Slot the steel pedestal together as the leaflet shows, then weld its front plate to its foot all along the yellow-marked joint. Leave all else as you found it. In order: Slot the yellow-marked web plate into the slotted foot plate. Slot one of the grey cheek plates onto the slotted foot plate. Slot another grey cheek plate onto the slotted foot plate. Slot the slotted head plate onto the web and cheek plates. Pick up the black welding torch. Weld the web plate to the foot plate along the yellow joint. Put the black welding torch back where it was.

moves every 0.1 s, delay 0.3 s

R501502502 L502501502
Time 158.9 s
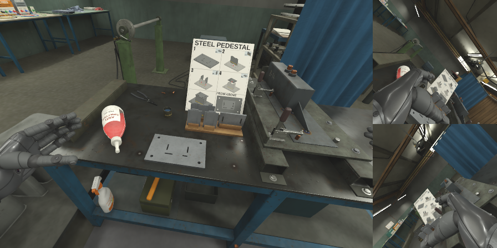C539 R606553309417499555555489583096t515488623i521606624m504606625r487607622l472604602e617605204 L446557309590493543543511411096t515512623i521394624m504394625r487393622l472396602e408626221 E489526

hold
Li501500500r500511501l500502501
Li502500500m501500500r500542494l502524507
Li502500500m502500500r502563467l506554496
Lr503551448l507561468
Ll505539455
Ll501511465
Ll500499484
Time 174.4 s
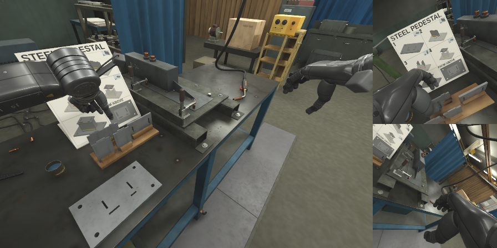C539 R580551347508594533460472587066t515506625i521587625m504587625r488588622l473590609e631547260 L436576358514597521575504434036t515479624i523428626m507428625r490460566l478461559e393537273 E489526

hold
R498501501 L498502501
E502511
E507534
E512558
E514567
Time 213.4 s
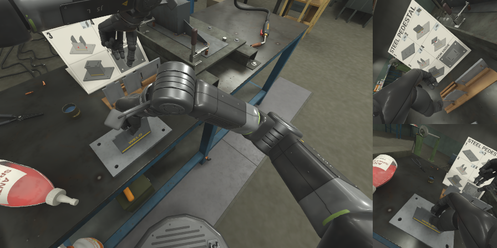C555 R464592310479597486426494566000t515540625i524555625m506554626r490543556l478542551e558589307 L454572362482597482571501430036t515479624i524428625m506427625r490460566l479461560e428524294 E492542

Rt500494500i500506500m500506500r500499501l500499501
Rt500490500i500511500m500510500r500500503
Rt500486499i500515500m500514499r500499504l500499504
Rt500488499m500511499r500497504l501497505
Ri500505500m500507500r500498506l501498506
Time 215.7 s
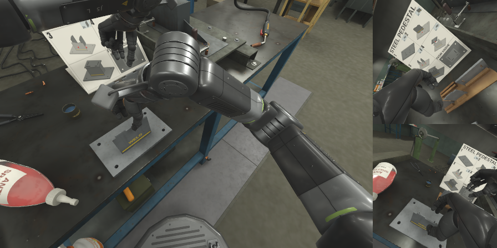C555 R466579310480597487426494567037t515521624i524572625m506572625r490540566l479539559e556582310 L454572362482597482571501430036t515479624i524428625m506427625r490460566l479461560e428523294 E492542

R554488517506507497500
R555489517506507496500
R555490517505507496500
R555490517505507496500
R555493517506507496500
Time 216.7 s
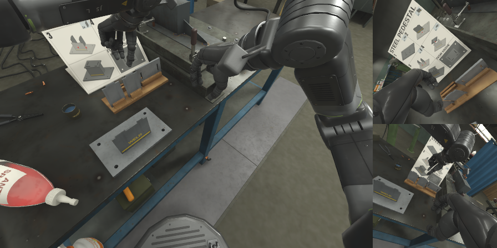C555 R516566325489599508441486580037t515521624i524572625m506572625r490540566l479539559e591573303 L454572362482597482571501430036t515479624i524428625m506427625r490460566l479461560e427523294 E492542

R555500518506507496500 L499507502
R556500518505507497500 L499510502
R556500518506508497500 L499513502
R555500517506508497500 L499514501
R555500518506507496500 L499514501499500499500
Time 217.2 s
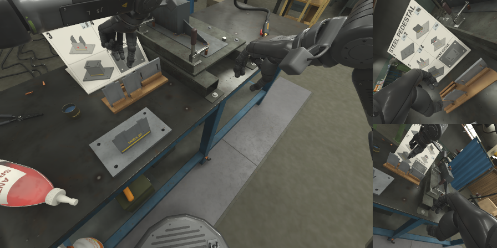C555 R543565334496598519450482585037t515521624i524572625m506572625r490540566l479539559e612571288 L454573362482597482571501430036t515479624i524428625m506427625r490460566l479461560e427524294 E492542

R554499519506507496500 L499512501
R549499519506507497500 L499509501
R543499517505506497500e524456447 L499506501
R531499514504504498500e519451452
R520498511503503498500e513454462
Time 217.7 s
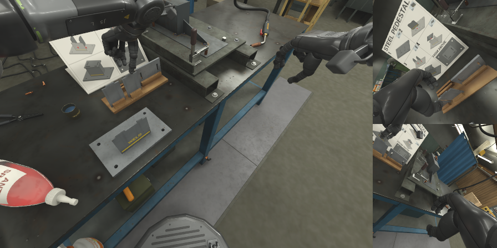C555 R571565342504596529459475588037t515521624i524572625m506572625r490540566l479539559e627566267 L454578362482597481571500430036t515479624i524428625m506427625r490460566l479461560e426527295 E492542

R507499508 L499502502
hold
hold
hold
hold
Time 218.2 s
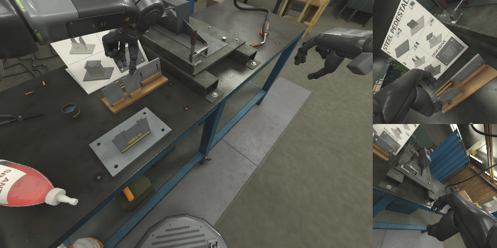C555 R585564345508594533463472589037t515521624i524572625m506572625r490540566l479539559e633555254 L454579362482597481571500430036t515479624i524428625m506427625r490460566l479461560e426527295 E492542

L499504501t500495500i500504500m500505500
L499508501
L499515501i500504500m500505500
L499521502t500496500i500504500m500505500
L499525502t500496500i500504500m500505500
L499524501500500500500t500496500i500504500m500505500
L499519501t500496500i500504500m500505500
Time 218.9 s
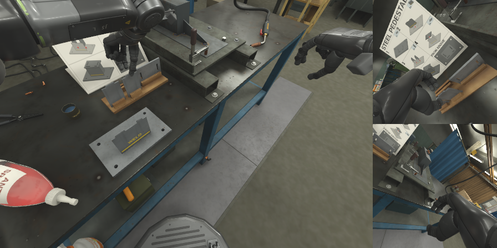C555 R585565345508594533464472589037t515521624i524572625m506572625r490540566l479539559e633555253 L454581362482597481571500430027t515474624i524431625m506432625r490460566l479461560e426528296 E492542

L499513501t500496500i500504500m500505500
L499507501t500496500i500504500m500505500
Lt500496500i500505500m500505500
Lt500496500i500505500m500505500
Lt500496500i500505500m500505500
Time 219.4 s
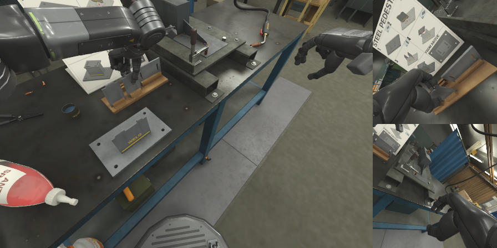C555 R585565345508594533464472589037t515521624i524572625m506572625r490540566l479539559e633555253 L454591362482597481571500430014t515468624i524438625m506440625r490460566l479461560e426533297 E492542

Lt500496500i500505500m500505500
Lt500496500i500505500m500501500
Lt500499500m500501499
L499502502t500494498i499502499m500504498r500500499l500500499
Lt501489496i498504498m500507497r500500497l500500497
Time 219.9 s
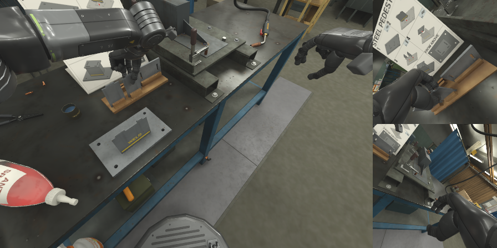C555 R585565345508594533464472589037t515521624i524572625m506572625r490540566l479539559e633555253 L454591362482597482571500430002t515463625i524445625m506447626r490460566l479461560e426533297 E492542

Lt501485494i498505497m499508496l501500497
Lr500500497
Lt501486495i499506498m499508496r500500497l501499498
Lr500500497l501500498
L500499501r500500497l500500498
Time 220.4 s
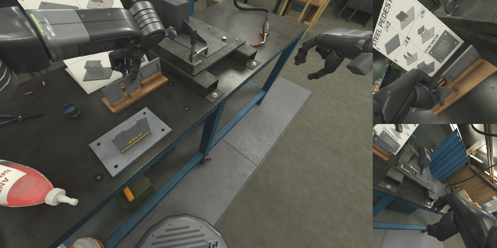C555 R585565345508594533464472589037t515521624i524572625m506572625r490540566l479539559e633555253 L453591362482597482571500430000t515462624i523447625m507447626r490460564l479461557e426533297 E492542

L500495501r500500497l500500498
L500488501
L500480500500501500500r500499498l500499498
L503476497500504500500
L508478493500508500500
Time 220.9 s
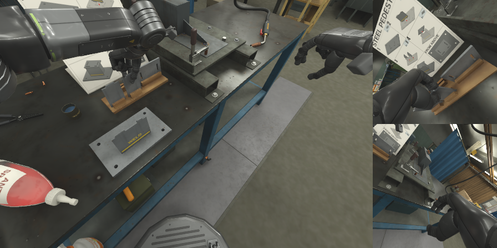C555 R585565345508594533464472589037t515521624i524572625m506572625r490540566l479539559e633554253 L454590362482597481571500430000t515462624i523447625m506448625r490460560l479460554e426532296 E492542

L512485488500513500500r499499498l500499499
L515493484500517500500
L514499482500519500500
L510502483499520500500r500498499l500499499
L505503485499520499500
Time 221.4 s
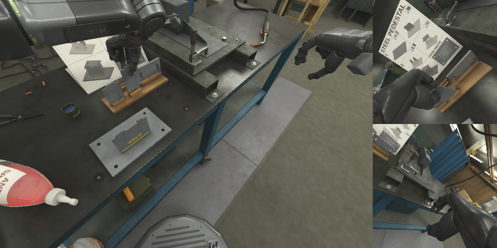C555 R585565345508594533464472589037t515521624i524572625m506572625r490540566l479539559e633554253 L456580359480597484564500423000t515462624i523447625m506448625r490459557l479459552e423526294 E492542

L502504485499521499500
L500504486500520499500
L499504486500520500500
R495499506 L499504486500520500500
L499505486500521500500
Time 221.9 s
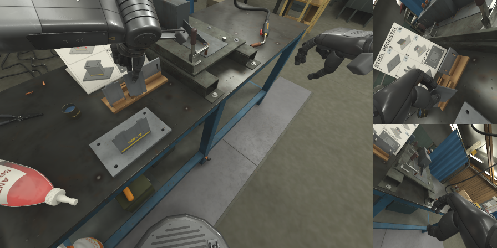C555 R585565345508594533464472589037t515521624i524572625m506572625r490540566l479539559e633555253 L461580351476597491535500406000t515462624i523447625m506448625r490457556l478458551e414523290 E492542

L498505486500520500500
L498505486499520500500
L498504486499520500500
L499504486499521499500
L498505486500521499500
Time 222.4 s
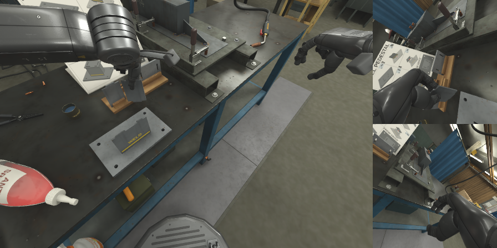C555 R585565345508594533464472589037t515521624i524572625m506572625r490540566l479539559e633555254 L461582344474596500502501400000t515462624i523447625m506448625r490457556l478458551e402524284 E492542

L498505486500520499500
L498505486500520500500
L499504486499520500500e486496486
L499504486499520500500
L498504486500520500500
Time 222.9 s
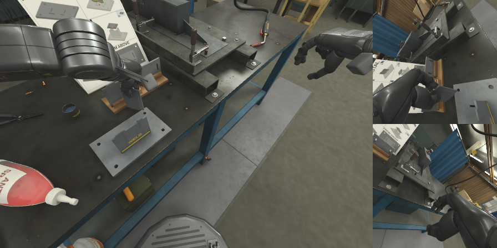C555 R585565345508594533464472589037t515521624i524572625m506572625r490540566l479539559e633555254 L461584337475597509468501405000t515462624i523447625m506448625r490457556l478458551e391527277 E492542

L499506486500519500500
L501507486499516499500
L505509487499511499500
L507510488499506500500
L507509491500503500500
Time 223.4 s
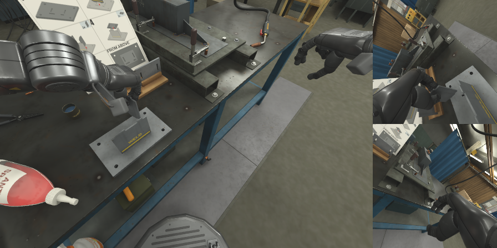C555 R585565346508594533464472589037t515521624i524572625m506572625r490540566l479539559e633555254 L461585330479596517439500421000t515462624i523447625m506448625r490457556l478458551e383529270 E492542

L505507494
L503505497
hold
hold
hold
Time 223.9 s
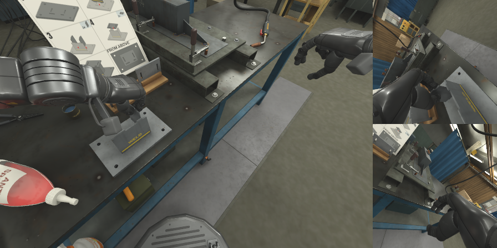C555 R585565346508594533464472589037t515521624i524572625m506572625r490540566l479539559e633555254 L464589324481596519430500429000t515462624i523447625m506448625r490457556l478458551e382531270 E492542

L499501501499501500500
L500502501499502499500
L502503501499504499500
L502505501499505499500
L502505501499505499500
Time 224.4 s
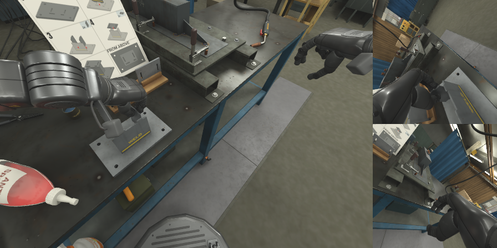C555 R585565346508594533464472589037t515521624i524572625m506572625r490540566l479539559e633555254 L464589324481597518430500429000t515462624i523447625m506448625r490457556l478458551e382532270 E492542

L501506501
L500505500
L499505500500501499500
L498505500501501498500
L498506500502500498500
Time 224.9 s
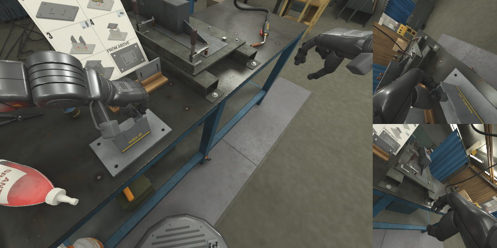C555 R585565346508594533464472589037t515521624i524572625m506572625r490540566l479539559e633555254 L466591324484597518425500433000t515462624i523447625m506448625r490457556l478458551e382533270 E492542

L498506499
L498504500501500499500
hold
L499503501
hold
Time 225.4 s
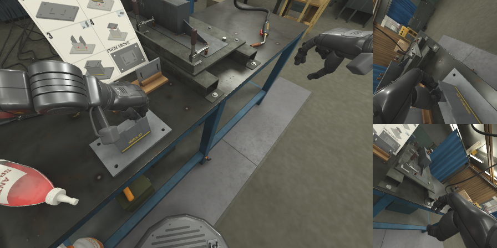C555 R585565346508594533464472589037t515521624i524572625m506572625r490540566l479539559e633555254 L466593323486597520425503434000t515462624i523447625m506448625r490457556l478458551e381535269 E492542

hold
hold
hold
Lt500487495m499507497
Lt500494498i500503499m500503499
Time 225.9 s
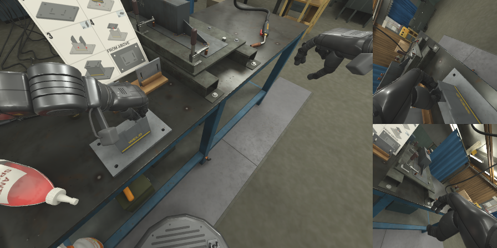C555 R585565346508594533464472589037t515521624i524572625m506572625r490540566l479539559e633555254 L466593323486597521425504434000t515462624i523447625m506448625r490457556l478458551e380535269 E492542

Lt500501500i500499500m501500500
Lm500499500
Lt500501500i500498500m500498500
Lt500502500i500498500m500498500
L499502501t500503500i500496500m500496500
Lt500509500i500491500m500489500r500501502l500501501
Lt500513500i500486500m500485500r500502506l501502505
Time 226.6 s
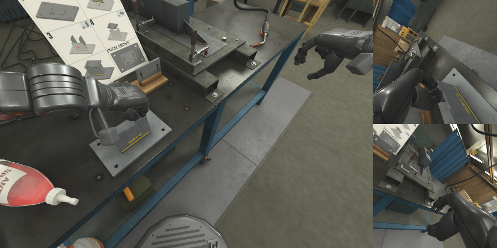C555 R585565346508594533464472589037t515521624i524572625m506572625r490540566l479539559e633555254 L466593323486597520425503434002t515464624i524445626m506446626r490457556l478458551e380535269 E492542

Lt500512500i500487500m500486500r500501505l500502504
Lt500507500r500501503l501502506
Lr500502504
Ll501501504
Lr500501503
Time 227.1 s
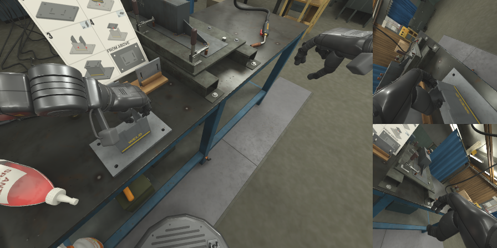C555 R585565346508594533464472589037t515521624i524572625m506572625r490540566l479539559e633555254 L466594323486597520425503434029t515476624i524431625m507431626r490459560l478460554e380535269 E492542

Lr500500502
hold
Lr500499501
hold
hold
L499501501
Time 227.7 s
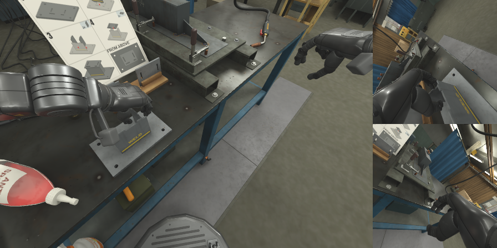C555 R585565346508594533464472589037t515521624i524572625m506572625r490540566l479539559e633555254 L466594323486597521425503434035t515479624i524428625m507428626r490460566l479461559e380535269 E492542

hold
L498499501
L498496501
L499487501
L499477501e505479498
L498470502500498500500
L497469504500496500500
L495477507499492500500
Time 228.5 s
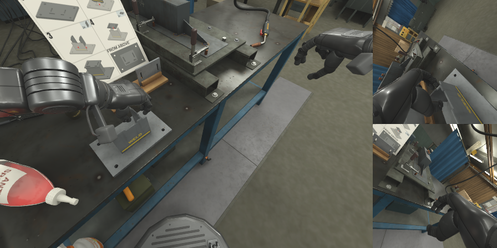C555 R585565346508594533464472589037t515521624i524572625m506572625r490540566l479539559e633555254 L466590323486597521425504434035t515479624i524428625m507428626r490460566l479461559e380534268 E492542

L492487510499486500500
L490496512499482500500
L489499513500480500500
L489501514500479500500
L489502514500478500500e517485511
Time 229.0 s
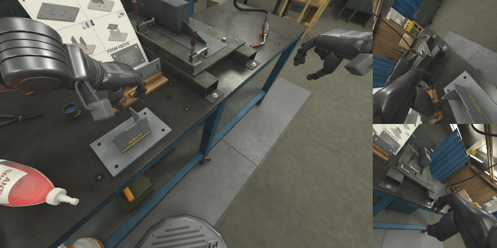C555 R585565346508594533464472589037t515521624i524572625m506572625r490540566l479539559e633555254 L463579326484597518435503424035t515479624i524428625m507428626r490460566l479461559e381528267 E492542

L489502514499478501500
L488502514499479501500
L488502513499479501500
L488502513500479500500
L488502513500479500500
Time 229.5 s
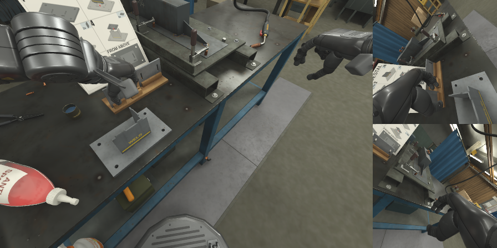C555 R585565346508594533464472589037t515521624i524572625m506572625r490540566l479539559e633555254 L458579331478597510465502406035t515479624i524428625m507428626r490460566l479461559e386524271 E492542

L489502514499479500500
L489502514499479501500
L489502514499478501500
L488502513500479501500
L488502514500479500500
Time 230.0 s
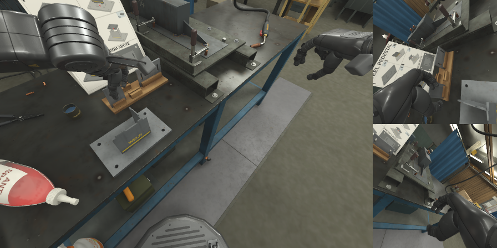C555 R585565346508594533464472589037t515521624i524572625m506572625r490540566l479539559e633555254 L453579337476597501500501400035t515479624i524428625m507428626r490460566l479461559e392523276 E492542

L487502514499479500500e521490510
L488503514499479500500
L488502513499479501500
L488503513499479501500
L488502514500479501500
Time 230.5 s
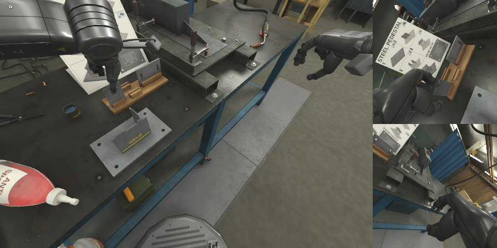C555 R585565346508594533464472589037t515521624i524572625m506572625r490540566l479539559e633555254 L447579343477597491536500407035t515479624i524428625m507428626r490460566l479461559e399522281 E492542

L488502513500480500500
L490502511500483500500
L492502508500488500500
L496502505500494500500
hold
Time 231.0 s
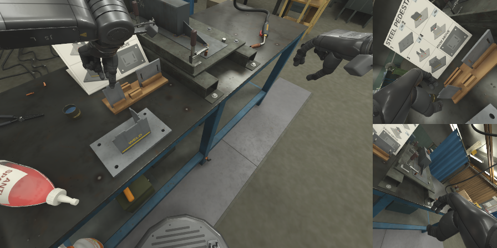C555 R585565346508594533464472589037t515521624i524572625m506572625r490540566l479539559e633555254 L442580348480597483565500424035t515479624i524428625m507428626r490460566l479461559e407522286 E492542

hold
L499502501i500501500m500501500
L499505501t500495500i500505500m500506500
L499509502
L499516502500499500500t500495500i500505500m500506500
L499521501t500496500i500505500m500506500
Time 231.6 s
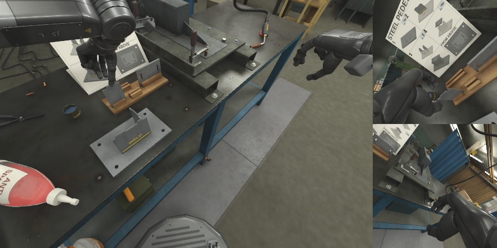C555 R585565346508594533464472589037t515521624i524572625m506572625r490540566l479539559e633555254 L441580350482597481571500430035t515479624i524429625m507428626r490460566l479461559e409523288 E492542

L499525501t500496500i500505500m500506500
L500524501t500496500i500505500m500506500
L500519501t500496500i500505500m500506500
L500513501t500496500i500505500m500506500
L499507501t500496500i500506500m500506499
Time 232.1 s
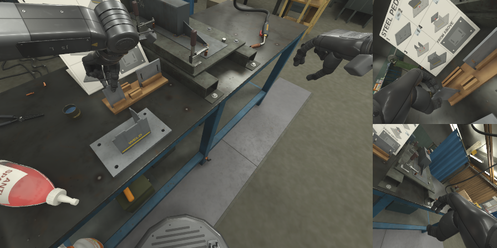C555 R585565346508594533464472589037t515521624i524572625m506572625r490540566l479539559e633555254 L441588350482597481572500430018t515471624i524437626m507439626r490460566l479461559e409526289 E492542

Lt500495500i500506500m500506499
Lt500495500i500506500
Lt500495500i500505500
Lt500498499i500502499
Lt501493497i499503498m499504498r500500499l500499499
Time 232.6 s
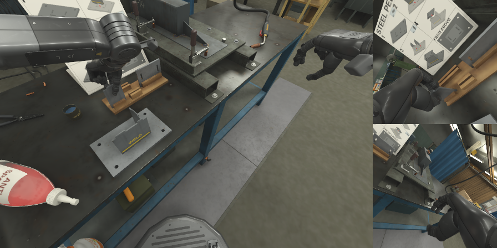C555 R585565346508594533464472589037t515521624i524572625m506572625r490540566l479539559e633555254 L441592349482597481572500430003t515465624i524445626m507447625r490460566l479461559e409529290 E492542

Lt501487495i498505497m499507496r500500497l500500497
Lt501486495i498506497l501500497
Lm499507497r500500497l501500497
Lr500500497l501499497
hold
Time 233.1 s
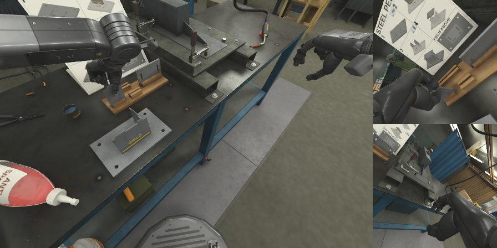C555 R585565346508594533464472589037t515521624i524572625m506572625r490540566l479539559e633555254 L441592349482597481572500430000t515463624i523448625m506448625r490460564l479461558e409529290 E492542

Lr500500497l500500498
Lm500507496r500500497l500500498
L499499501
L499495501
L500488501i499505498r499499498l500499499
L500481501500501500500
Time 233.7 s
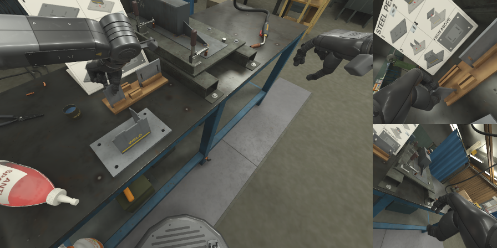C555 R585565346508594533464472589037t515521624i524572625m506572625r490540566l479539559e633555254 L441592349482597481572500430000t515463624i523448625m506449625r491460559l479460553e409529290 E492542

L500478498499504500500
L500481494499508500500r500498499l500499499
L501489490500513500500
L501497488500517500500
L502501486500520500500
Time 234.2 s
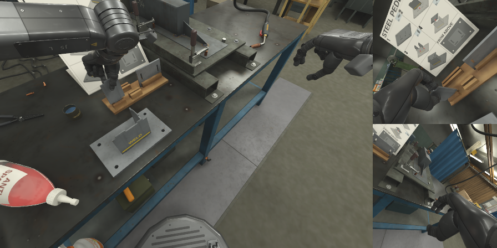C555 R585565346508594533464472589037t515521624i524572625m506572625r490540566l479539559e633555254 L441585349481596482570500429000t515463624i523448625m507449625r490459557l479459552e408526289 E492542

L502503485499520499500
L502503484500520499500
L502504484500520499500
L502504484500521500500
L502504485499521500500
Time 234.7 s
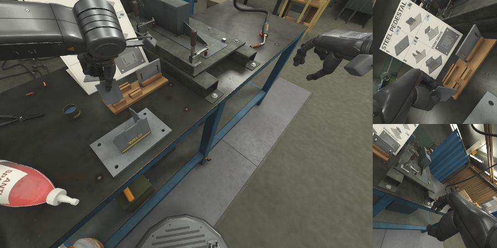C555 R585565346508594533464472589037t515521624i524572625m506572625r490540566l479539559e633555254 L442582343477596487548500412000t515463624i523448625m507449625r490457556l478458551e400523283 E492542

L501503485499520500500
L501503485500520499500
L501504484500520499500e485496482
L502504484500520499500
L502504484499520500500
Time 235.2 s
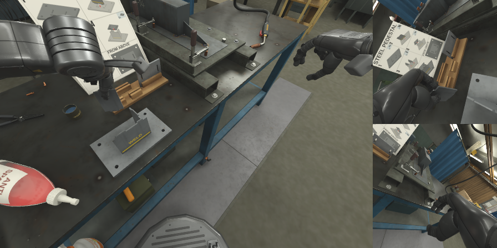C555 R585565346508594533464472589037t515521624i524572625m506572625r490540566l479539559e633555254 L443583335474596496516500401000t515463624i523448625m507449625r490457556l478458551e390524275 E492542

L501503485500520500500
L501503484500521500500
L501503484500521499500
L501503484499520499500
L501504485499520499500
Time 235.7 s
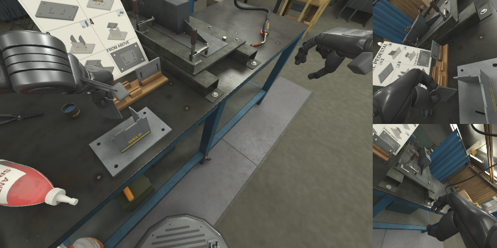C555 R585564345508594533464472589037t515521624i524572625m506572625r490540566l479539559e633555254 L445584327474596505482500402000t515463624i523448625m507449625r490457556l478458551e381525265 E492542

L501504485499520500500
L501504484500520500500
L502505485500518499500e492501484
L503506485499516499500
L506508486499512500500
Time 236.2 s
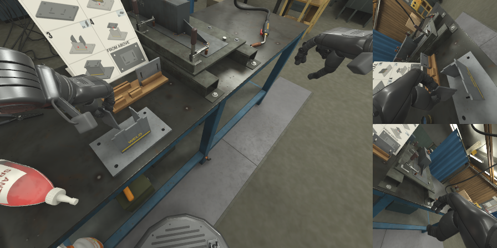C555 R585564345508594533464472589037t515521624i524572625m506572625r490540566l479539559e633555254 L446585319477596513449500414000t515463624i523448625m507449625r490457556l478458551e373530256 E492542

L508509488500507500500
L508509491t500487496i499505499m499507496
L506507494
L503505497
hold
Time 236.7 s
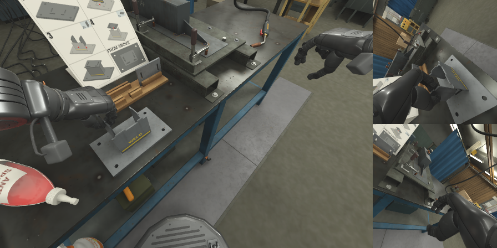C555 R585565346508594533464472589037t515521624i524572625m506572625r490540566l479539559e633555254 L449588312481596518431500428000t515463624i523448625m507449625r490457556l478458551e370533251 E492542

hold
hold
L499501501499501499500
L500502501498503499500
L501503501498505498500
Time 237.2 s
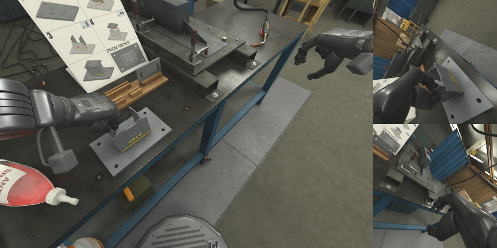C555 R585565346508594533464472589037t515521624i524572625m506572625r490540566l479539559e633555254 L450589310481596518431500428000t515463624i524447626m506449625r490457556l478458551e370533252 E492542

L502504501498506497500
L502505501498504498500
L501505501498503498500
L500505501
L499505501
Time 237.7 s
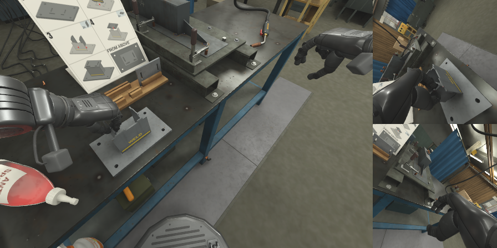C555 R585565346508594533464472589037t515521624i524572625m506572625r490540566l479539559e633555254 L451590310485597517426500433000t515463624i524447626m506449625r490457556l478458551e370534251 E492542

L498506500501500499500
L498506499
L498505499501500499500
L498504500501500499500
hold
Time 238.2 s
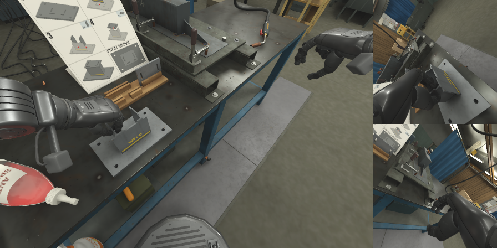C555 R585565346508594533464472589037t515521624i524572625m506572625r490540566l479539559e633555254 L452593309487598517425501434000t515463624i524447626m506449625r490457556l478458551e370535251 E492542

hold
hold
L499503502t499491497i499504498m499505497
Lt500497499i500501499m500502499
Lt500501500i500499500m500499500
Lt500501500i500499500m500499500
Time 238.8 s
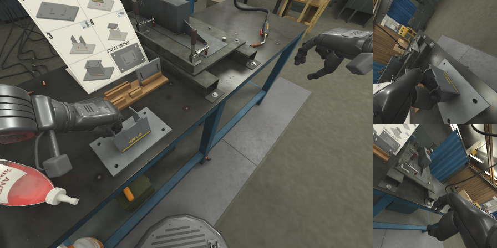C555 R585565346508594533464472589037t515521624i524572625m506572625r490540566l479539559e633555254 L452593309487598518425503434000t515463624i524448626m506449625r490457556l478458551e369536250 E492542

Lt500502500i500498500m500498500
Lt500502500i500497500m500498500
Lt500506500i500493500m500493500r500501501l500501501
Lt500511500i500487500m500487500r500503503l501502503
Lt500514500i500484500m500483500r500502506l501502505
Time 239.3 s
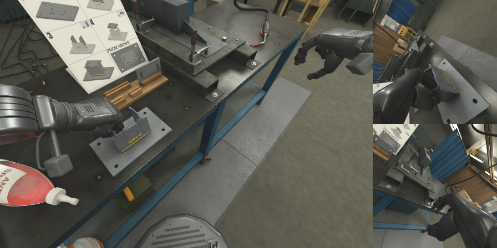C555 R585565346508594533464472589037t515521624i524572625m506572625r490540566l479539559e633555254 L452594309487598518425502434004t515465624i524446625m506447625r490457556l478458551e369536250 E492542

Lt500509500
Lt500504500i500494500r500500503
Lr500500502l500500502
Lr500500502
Lr500500502l500500502
